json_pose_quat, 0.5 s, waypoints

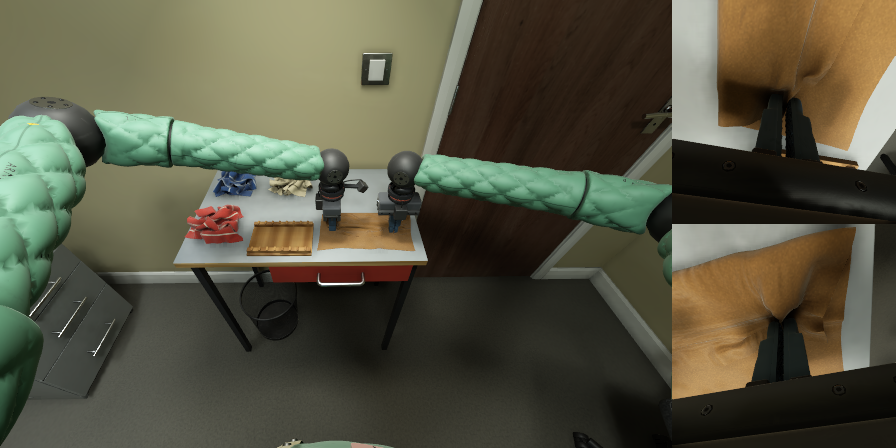R 703 -172 814, -1 0 -100, 0 -100 0, 3. L 713 9 815, 0 0 -100, -100 0 0, 6. Base. Head 0 46. Camera 145 -2 1418, 69 0 -72, 0 -100 0
{"right": {"position": [0.703, -0.172, 0.814], "rotation": [0.002, 1.000, -0.001, -0.003], "gripper": 0.003}, "left": {"position": [0.713, 0.009, 0.815], "rotation": [0.001, 0.706, -0.708, 0.000], "gripper": 0.006}, "base": [0.000, 0.000, 0.000], "head": [-0.001, 0.800]}

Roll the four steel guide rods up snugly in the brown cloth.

{"right": {"position": [0.703, -0.172, 0.813], "gripper": 0.005}, "left": {"position": [0.712, 0.010, 0.816], "rotation": [0.002, 0.710, -0.704, 0.001], "gripper": 0.008}, "base": [0.000, 0.001, 0.000], "head": [0.012, 0.793]}
